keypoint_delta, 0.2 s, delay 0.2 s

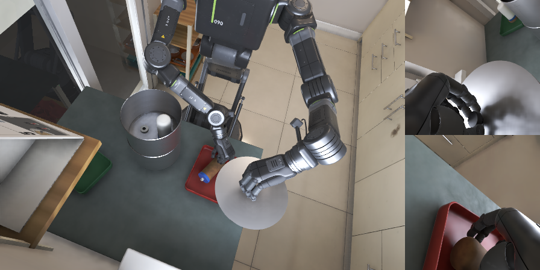R 164 990 420, -24 94 -24, 72 0 -69, 52, tips 13 12 124, 23 80 126, 6 79 126, -10 43 56, -22 42 51. L 204 666 208, -7 95 -29, 100 9 4, 16, tips 14 -31 124, 22 -62 125, 4 -63 125, -12 -59 122, -28 -61 109. Base. Camera 1028, 8 87 48, 100 -9 0

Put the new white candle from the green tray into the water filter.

R503452508491501511507501491t502495500i500506500m500508499r500498506l500498506 L500499500485499500516502501t501486496i499509497m500505498r500500500l500500500 B500500500
